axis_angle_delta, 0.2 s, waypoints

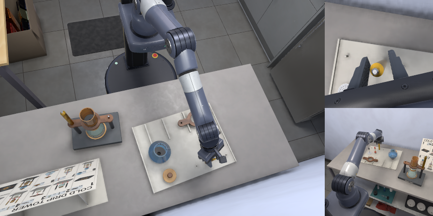R 809 106 93, 42 22 -88, 47 -88 0, 36. Base. Camera 878 -243 1103, -33 19 -92, 28 95 9

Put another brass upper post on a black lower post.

position: 0.0 0.0 0.0; rotation: 0.74 -0.68 0.02 0.4; gripper: 0.0
base: 0.0 0.0 0.0
